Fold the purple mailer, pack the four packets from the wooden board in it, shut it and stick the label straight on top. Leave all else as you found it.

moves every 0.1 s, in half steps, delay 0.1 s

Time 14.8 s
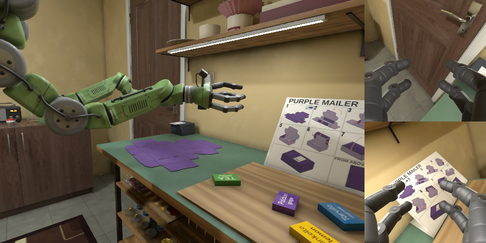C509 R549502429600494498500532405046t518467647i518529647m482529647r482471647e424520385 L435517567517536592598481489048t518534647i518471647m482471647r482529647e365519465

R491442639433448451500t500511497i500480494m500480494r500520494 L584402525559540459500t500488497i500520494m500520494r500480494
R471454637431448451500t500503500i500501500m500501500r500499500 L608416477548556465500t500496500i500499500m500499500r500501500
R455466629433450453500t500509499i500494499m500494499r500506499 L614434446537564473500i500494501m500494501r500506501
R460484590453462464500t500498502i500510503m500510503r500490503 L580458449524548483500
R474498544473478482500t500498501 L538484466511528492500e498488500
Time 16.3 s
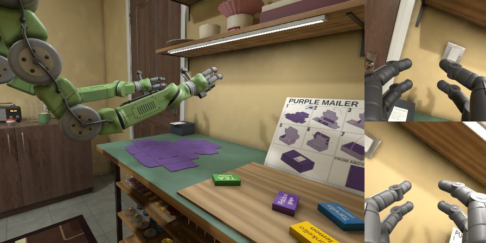C509 R534489476567472568543441432039t518472647i518527647m482527647r482472647e430525389 L472494552578488562556470423040t518528647i518472646m482472646r482528646e363500465

R477508523480490485500e506502503 L523504459503520506500e502428502
R473512526475488483500 L526508452503524510500e500460500
R471510526475486483500 L526510452504526512500e502482502
R471508526475486483500 L526512454504526512500e503488504
R471510526475486481500 L524512456502526512500e505488503
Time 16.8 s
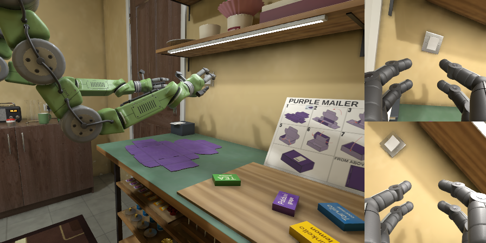C509 R527491483555479581539421452039t518472647i518527647m482527647r482472647e431525390 L479495540590493543541477412040t518528647i518472646m482472646r482528646e363492464

R467514523471486480500e509500505 L519518451500526518500e500492502
R463520521467484478500 L513528446498528527500e498496498
R458522520464482477500 L506532443496530531500e498494500
R458522518462480475500 L504536443494528533500e503492504
R451532513451476468500 L488548441488528546500e502494502
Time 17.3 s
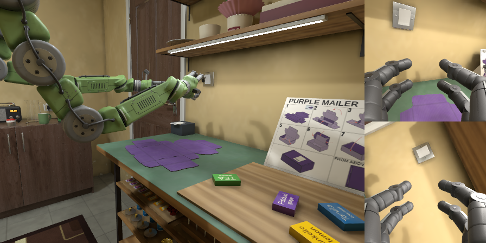C509 R516497490539496592525404485039t518472647i518527647m482527647r482472647e431525390 L484503524597516519522482404040t518528647i518472646m482472646r482528646e362491464

R444546504436472460500 L461566441483526563500e503496504
R443558486425470458500e509492507 L429576455478512576500e503496504
R451560464421468456500 L402578475477498584500e507496507
R461566441418468459500e516490510 L380574490477484584500e511500509
R472566417416468463500 L369566504481474581500e514506510
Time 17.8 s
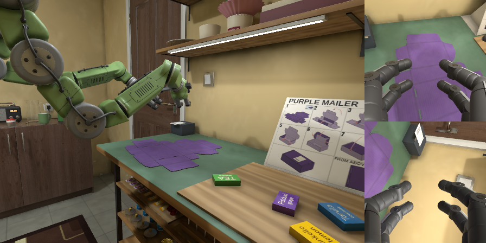C509 R502513483522547585482416551040t518472647i518528647m482528647r482472647e433523391 L462524514565576504530479407040t518528647i518472646m482472646r482528646e362492464

R483568395413470468500e516488510 L406564519487476564500e529510522
R493566376409470472500e514490510 L471556536493486539500e548504538
R508568382417474481500 L522552545497494519500
R523568406430480488500 L551548547
R536570453453486492500 L561546548500500502500
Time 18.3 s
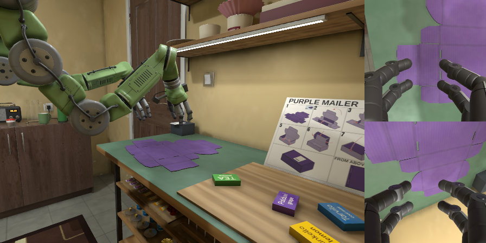C509 R502532453523590537450478584040t518472647i518528647m482528647r482472647e436521393 L455540524536593505548486413040t518528647i518472646m482472646r482528646e373494473

R545572506478494499500 L561542548
R552572537 L561540546
R553570547 L561542546
R537550535 L545530534
R514522514 L520512513
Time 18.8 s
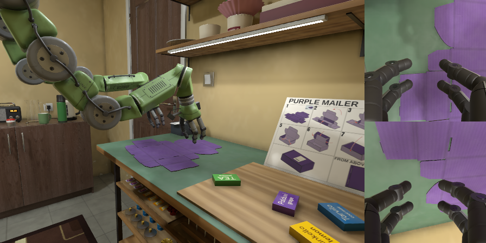C509 R516550459521594528448486584040t518472647i518528647m482528647r482472647e442518398 L470551536534594504548486413040t518528647i518472646m482472646r482528646e388490485

R500504502
Re498490500
Re498486500
R498502500500500498500 L500502500
hold
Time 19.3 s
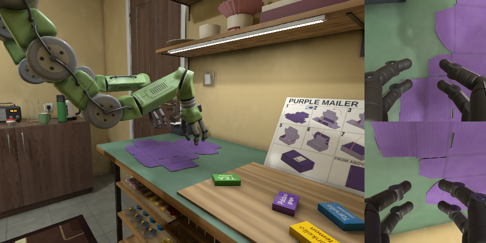C509 R516550459523593529448487584040t518472647i518528647m482528647r482472647e442518398 L470551536536593505548486413040t518528647i518472646m482472646r482528646e388490485

hold
hold
hold
L497498496
hold
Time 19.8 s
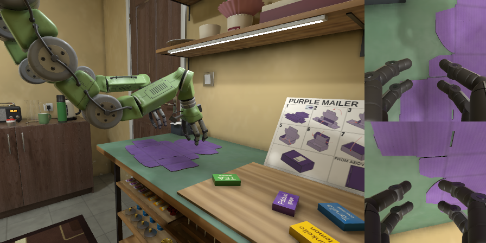C509 R516550459523593529448487584040t518472647i518528647m482528647r482472647e442518398 L471551536536593505548486413040t518528647i518472646m482472646r482528646e388490484

hold
R500506498 L502506500
R506524497 L508528497
R511544494 L513550494
R513552494 L515562494
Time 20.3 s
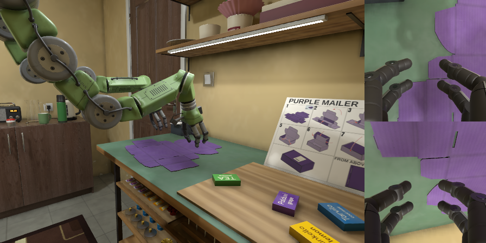C509 R517555459523593529448487584040t518472647i518528647m482528647r482472647e442518398 L472557536536593505548486413040t518528647i518472646m482472646r482528646e390491485

R511552492500502500500 L515556494
R507544493 L507544495
R501534496 L497532494502502498500
R497524496 L489520491
R494520497 L480512489
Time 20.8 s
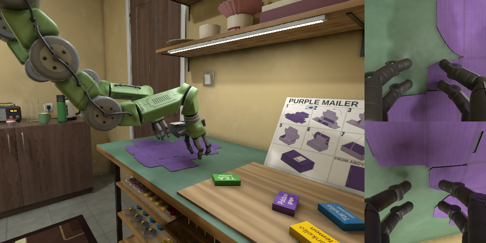C509 R519566458523593528449487585040t518472647i518528647m482528647r482472647e441519396 L474567534536593505547486413040t518528647i518472646m482472646r482528646e391494485

R487514494 L476506487
R483506490 L472504486500498502500
R478504487 L469504482498498502500
R478504487 L467504478498498502500m500499501
R476504485500498502500 L458504476496496503500
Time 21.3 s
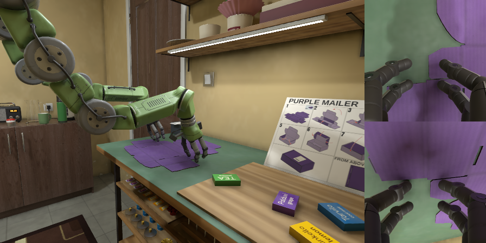C509 R515568455523593528449487585039t518473646i518528647m482528647r482472647e437522394 L467568530535593505548487413040t518528647i518472646m482473646r482528646e384498480

R471504484499496504500 L452504472497494505500
R465504481499494504500t500499501 L449504471497494505500
R460504477499494504500t500498501 L449504469497496505500
R458504476497494505500 L449506469497496505500m500498500
R458504476497494505500t501498500 L449506469497494505500
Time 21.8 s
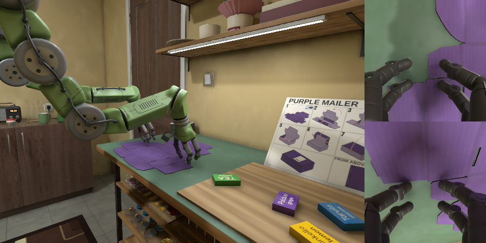C509 R506568450519594528445487582039t518473647i518528647m482528647r482472647e431525390 L454568523532595505552487416040t518528647i518472646m482473647r482528646e373502472

R459504477497494506500 L449504469497494505500
R459504477497494506500 L449504471497496505500m500498501
R459504477497494505500 L449504471495496505500
R459504477497492505500 L447506469495494505500
R458504476497492506500 L447506469497494505500
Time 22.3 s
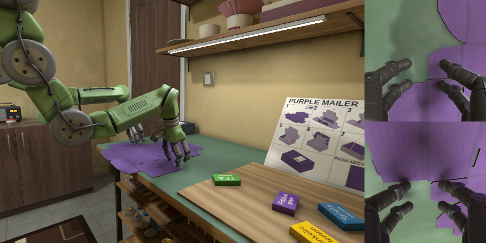C509 R494568444513596526440487579040t519471647i518528647m482528647r482472647e424527385 L440568514528596504557486419040t518528647i518472646m482472647r482528646e362504464

R459504477499494506500 L449506471497496505500e466506472
R463504479499496504500 L456506474497496505500
R467504482497496505500 L464506477497496505500
R472504486497496505500 L469506482
R480504489498496502500t500501500 L476504485498498502500
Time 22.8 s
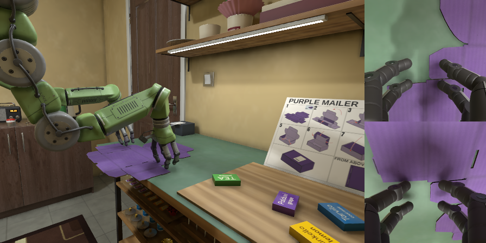C509 R485568438508597524437487577040t519471647i518528647m482528647r482472647e418529381 L429568508525597503560487421040t518528647i518472646m482472647r482528646e354505457

R489502493 L484504490
R496502499 L494504497498498500500
Lm500499500
hold
L500504498
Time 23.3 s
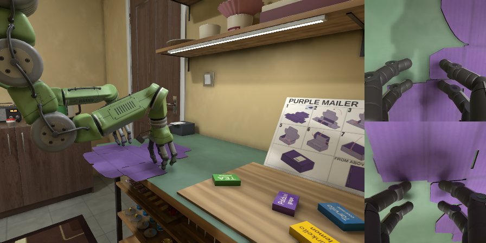C509 R483568438508597524437486576040t519472647i518528647m482528647r482472647e418529380 L427568507524597502561486422040t518528647i518472646m482472647r482528646e353504456

Lm500498500
R498504498
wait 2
R497484505499494496500 L502498502
R493464507497488492500t500499500 L505492505
R471456496494476483500 L509486507m500500501
R445458485492466475500 L511484505500500500500m500501500
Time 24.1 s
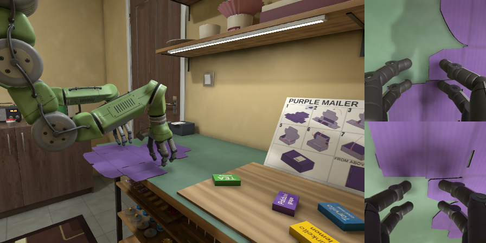C509 R482563438511597523431491572040t519472647i518528647m482528647r482472647e416529380 L428567508524597502561486422040t518528647i518472646m482471647r482528646e354504457

R430462479492462473500 L514480502501500506500
R429466480492462473500 L518478498501500510500
R429478482492462471500 L523476495502500514500
R425492484492460471500 L527476492502500516500
R422504489492460473500 L529480490502500516500
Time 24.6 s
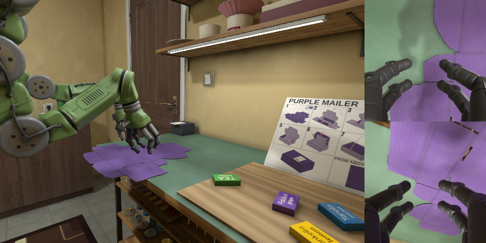C509 R464553433529593522411518543040t519471646i518528647m482528647r482472647e399530364 L433561507516599503562492422040t518528647i518472646m482472647r482528646e362500461

R418512489492462473500t500501500 L528484486502500514500
R416514489494462473500 L528490480501500510500
R418514489494460473500e512468397 L527496476501500508500
R418516489494460473500e542464407 L527504474
R418518489494460473500 L525508474
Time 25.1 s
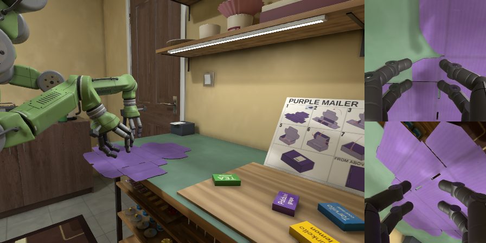C509 R442555431544585529411544507039t519472646i518528647m482528647r482472647e400523338 L441558503505600505563500422040t518528647i518472646m482472647r482528646e371496463

R418518491494460473500 L523512475e514504496
R420518493494462473500 L523512475e514504496
R429528498494464471500 L523510475e514500496
R438540503491464467500e579500546 L523508475e514498496
R449552509491466465500e548506556 L523510475
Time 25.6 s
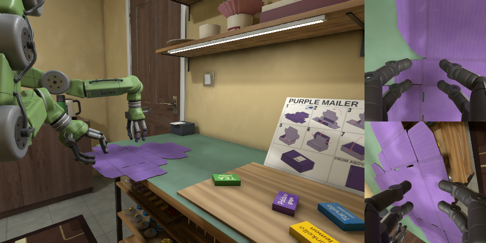C509 R422561430554573542430567474039t519472646i518528647m482528647r482472647e426521338 L448560496505600505563501422040t518528647i518472646m482472647r482528646e374497462

R458556514492472469500e521512552 L521510475
R475536510493484481500 L510508484
R490512503497494494500 L501502494
hold
hold
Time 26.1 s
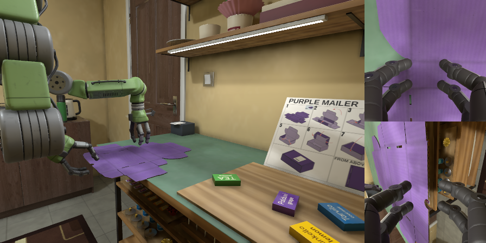C509 R415569432560564548450577460039t519472646i518528647m482528647r482472647e429523345 L451562492505600505563500422040t518528647i518472646m482472647r482528646e376497461

R504506501 L495524497
R513510506 L493544493
R520508515 L493544495
R525504521 L496530499
R523500519 L498518500
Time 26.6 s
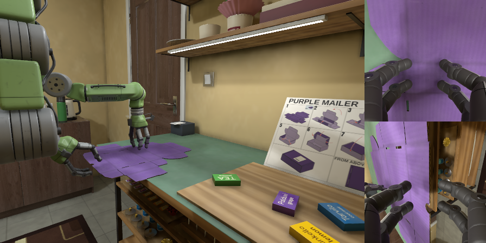C509 R419570435560565548450576460039t519472646i518528647m482528647r482472647e425523342 L451569491505600504563500422040t518528647i518472646m482472646r482528646e376500461

R516500516 L496516501500498500500
R510500511
R505498503 Lr500501501
R500480502498498502500
R500460502497498505500
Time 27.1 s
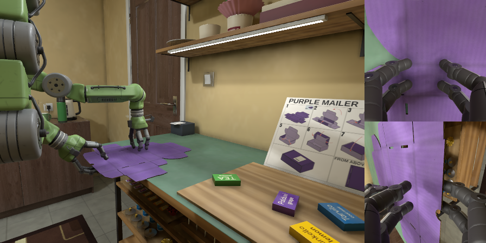C509 R422569437559565548450576459039t519472646i518528647m482528647r482472647e423523340 L451569491505600504563500422040t518528647i518472646m482472646r482528646e376499461

R505444505495500507500 Lm500501502r500501502
R509434509493502507500
R516426514491502509500
R523422521491500509500
R530422528491500509500i500499499m500499499 Lm500500501
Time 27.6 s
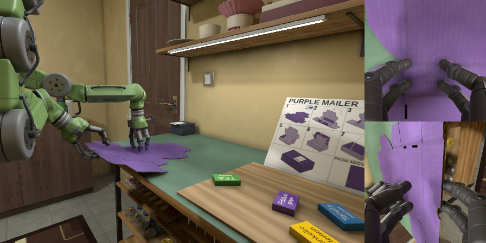C509 R425552439554572544444569455041t519472646i518529647m482529647r482472647e414524342 L451569491505600504563500422040t518528647i518472646m482472647r482528647e376499461

R537426531491500509500
R543432536491500509500
R548438542491502511500i500498499
R553444545491502511500m500498500
R557452549491500509500i500497500
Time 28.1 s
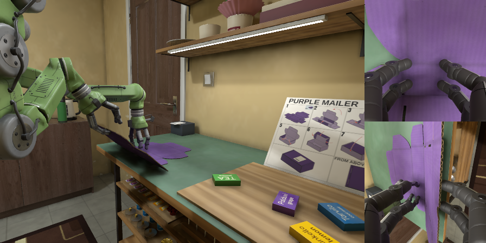C509 R436533448546581538437559449041t519472646i518529646m482529647r482472647e405527365 L451569491505600504563500423040t518528647i518472646m482472647r482528647e376499461

R562460552491500509500m500497500
R564468554491500509500 Lr500502501
R564476552493500509500
R559486546493502507500m500498499
R550494540495502507500 Lm500499500
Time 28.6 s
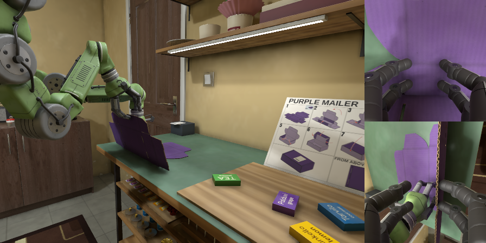C509 R453523462538587531432549445040t519472646i518528647m482528647r482472647e412521391 L451569491505600504563500423040t518528647i518472646m482472647r482528647e376499461

R539498533497500505500
R523500519498500502500
R503502504 L496516499
R475506479503500495500m500499500
R450510460507500491500
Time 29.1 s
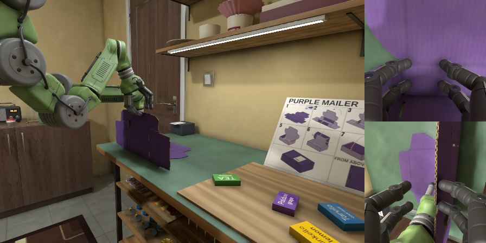C509 R459522467535589528431545444039t519472646i518528647m482527646r482472647e414520395 L451569491505600504563500423040t518528647i518472646m482472646r482528646e376499461

R434518449509500491500
R427528441509500491500
R429538441509500489500i500501500 Lm500499501
R434548445509500489500m500501501
R441554452509500491500
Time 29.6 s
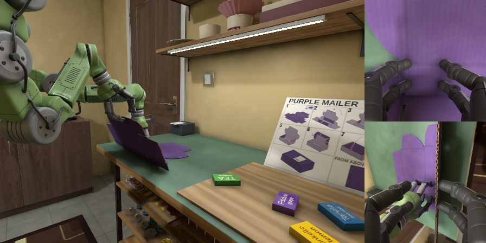C509 R441528453544582535436557448039t519472646i518527647m482527646r482472647e405527368 L451569491505600504563500423040t518528647i518472646m482472646r482528646e376499461

R452552460507500491500
R472534476 Lm500499502
R491514493502500500500 Lr500503502
hold
R500502502
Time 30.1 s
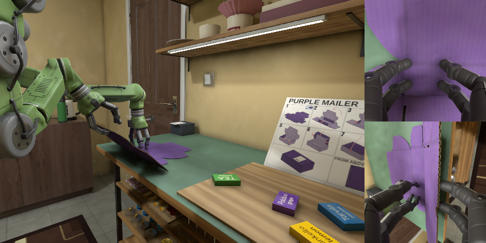C509 R433536446549578539439562451040t519472646i518528647m482528647r482472647e406526355 L451569491505600504563500422040t518528647i518472646m482472647r482528647e376499461

Lm500499501
hold
hold
R502504502
hold
hold
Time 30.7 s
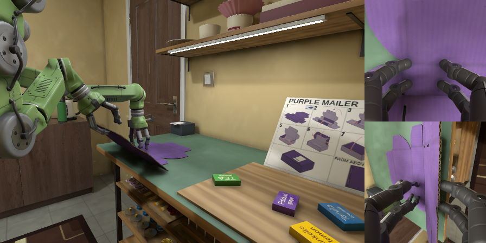C509 R433536446548578539439562451040t519472646i518528647m482528647r482472647e406526355 L451569491505600504563500422040t518528647i518472646m482472647r482528647e376499461

hold
L496496499t500494499i500504500m500506500r500495500
R498506498500500498500 L496474499t500494500
R484526488503500495500 L493452495t500494500i500504500m500507499r500493499
R468548474507500493500 L484446488i500504500
R463560469507498491500 L486464488i500501500r500498499
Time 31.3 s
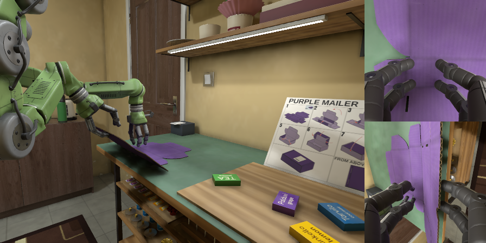C509 R430541444551576541441565452040t519472646i518528647m482528647r482472647e409525348 L449560490505600504563500423028t518521647i518477646m482479647r482522647e373497460

R468564472507498491500 Lt500495498i500506498m500508498r500493498
R475566479507500491500 Lt500499500i500501500m500501500r500499500
R480566485507500493500 L498500500t500497499i500503499m500503499r500497499
R484564490507500493500 L475488483t500502501i500500501m500497501r500502501
R486560490505500493500 L453478464498500502500e457498480
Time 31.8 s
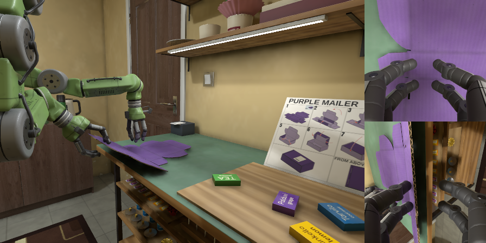C509 R424558439557569546447573457040t519472646i518528647m482528647r482472647e419523340 L447557487505600504563500423022t518518646i518480645m482483646r482518646e371496458

R489552491505500495500e512502500 L448494459497500505500e459512481
R491544495505498495500 L454518462495500505500
R495536497503498495500 L459534467493500507500
R498528498 L466536474495500507500
R500516500e500498500 L480524485497500505500e489510495
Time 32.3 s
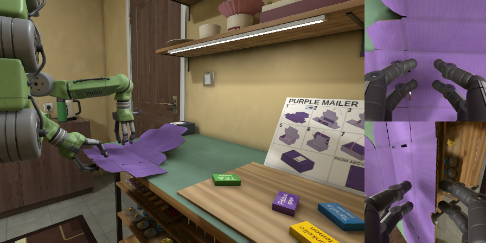C509 R422569437559564548450577459040t519472646i518528647m482528647r482472647e423523340 L435561478501600501563500423024t518520647i518480646m482481647r482520646e361499454

R500506500500500500500
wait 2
R498502500
hold
R496502501
L500504500
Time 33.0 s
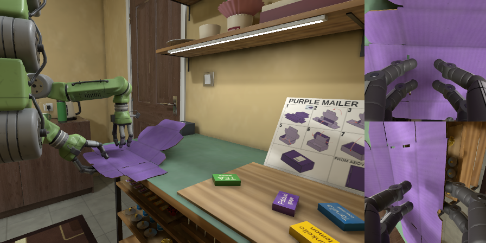C509 R423569437559564548450577459040t519472646i518528647m482528647r482472647e423523340 L434562477500600500563500423024t518520647i518480646m482481647r482520646e361500454

hold
L498502500
hold
hold
L500522502
R500504502 L500544502
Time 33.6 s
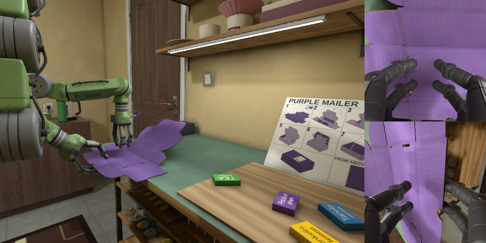C509 R422569437559564548450577459040t519472646i518528647m482528647r482472647e423523341 L434564477500600500563500423024t518520647i518480646m482481647r482520646e361501454

L498544502
L498534500
L498526500
L496526499
R502496502 L496528499
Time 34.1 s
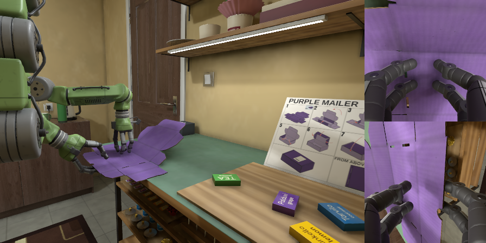C509 R422569437559564548450577460040t519472646i518528647m482528647r482472647e422523341 L434570478501600500563500423023t518519646i518480646m482480646r482519646e361503454

R505488505 Li500500501r500501501
R505478505
R505472505m500499499
R509468509497500505500 Lt500502501m500499502
R514468512493500509500i500496499m500496499 Lr500502502
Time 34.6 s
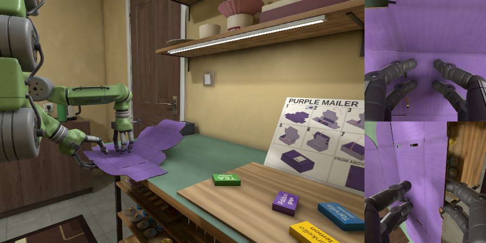C509 R423563438559566548449576459044t519472646i518532647m482533647r482472647e421523340 L435570478501600500563500423023t518519646i518480646m482480646r482519646e362503454

R519470518490500514500i500494499m500494498
R521474521486500516500i500492499m500492498
R523476523488500514500 Li500501501
R526482525488500514500i500491498m500491498 Lr500503502
R528488524488500514500i500491498m500491498 Lt501503501
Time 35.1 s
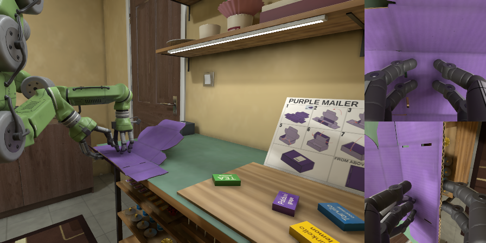C509 R428557442549578540440563451043t519472646i518531647m482531647r482472647e409525343 L435569478501600500564500423023t518519647i518480646m482481646r482519646e362503454

R528492524488500514500i500491498m500491498
R528498526488500516500i500492498m500492499 Lm500498502
R530504526486502518500
R528508526484502518500m500493499 Lt500502500r500503502
R528510524484500518500m500494499 Li500500501m500497502
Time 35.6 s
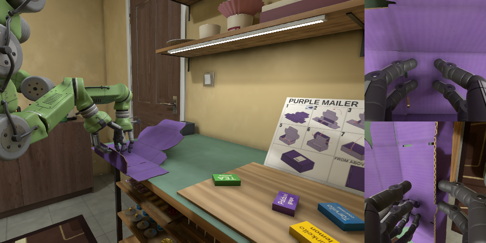C509 R435556448536588529432547444038t519472646i518526646m482527646r482472647e403528358 L435569478501600500564500423024t519520647i518480647m482481646r482520646e362503454

R525514523486500518500
R525516521488500516500
R523518519489500512500i500497500m500496500 Lt499500500
R518518516493500507500 Lt499499500m500496502
R514516512i500498500m500497500
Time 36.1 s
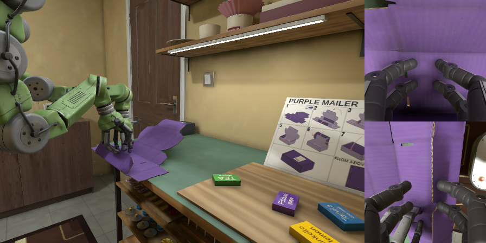C509 R440559452524595521427532440037t519472646i518525646m482526647r482472647e405528371 L435569478501600500564500423025t518521647i518480647m482481646r482520646e362503454

R509514509498502502500i500499500 Lt500499500
R505512505498502500500m500497499
R502510502i500499500 Lr500504502
R495504497i500499500 Lm500495502
R489498491503500495500i500500501
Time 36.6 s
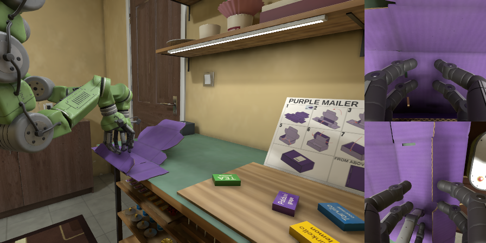C509 R441559453524595520426531440037t519472646i518526646m482526646r482472647e405528372 L435569478501600500564500423024t518520647i518480647m482481646r482520646e362503454

R480494485509500489500i500501501m500498500
R473492480514502482500
R468494476519502477500i500501500
R468498474519500475500i500501500m500501500 Lm500494502
R468504472517500477500i500501500
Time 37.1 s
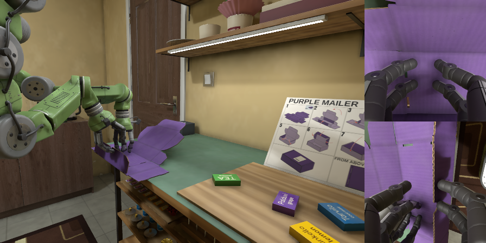C509 R434555447540586532433551446039t519472646i518527647m482526646r482472647e404527355 L435569478501600500564500423024t518520647i518480647m482481646r482520646e362503454

R470510474516500482500i500501500 Li500499500
R473516478514500484500m500501500 Lr500505502
R473518480514500484500 Lm500494502
R470514476512498484500m500501501 Li500500501m500494502
R470508476510498486500
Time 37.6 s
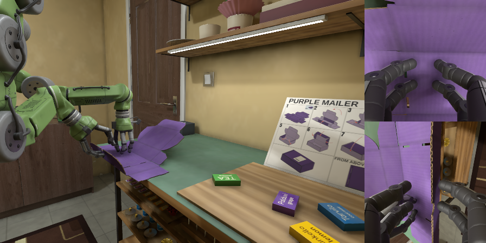C509 R426557440553573543444568454039t519472646i518528647m482527646r482472647e414523341 L435569478501600500564500423024t518520646i518479646m482480646r482519646e362503454

R482506486507500493500m500501500
Lr500506503
R500504502
Lm500494503
Li500501501r500507503
hold
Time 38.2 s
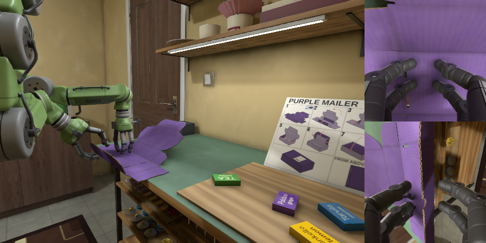C509 R423557438555570545446572456039t519472646i518528647m482528646r482472647e419522340 L435569478500600500564500423024t518520647i518480647m482481646r482519647e362503454

Lm500493503
R505504503
hold
R505504503 Lr500507503
hold
Lr500508502
Lm500492502
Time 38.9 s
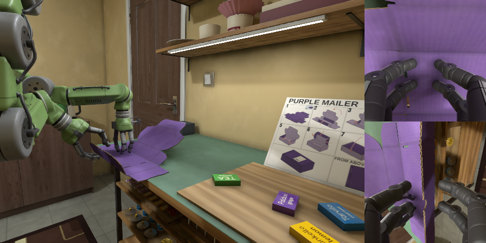C509 R424557438555570545446572456039t519472646i518528647m482528646r482472647e418522340 L435569478500600500564500423024t518520647i518480647m482481647r482519647e362503454

R494504497502500498500 L494516499t500501500i500499500m500491502r500509502
R480504485503500495500 L494494499
R473506478505500493500 L493466505496500499500m500491502r500509502
R468510474507500493500 L493440519491500491500m500499500r500501500
R473512480505500493500e525496509 L485438536482500484500m500505499r500495499e481492511
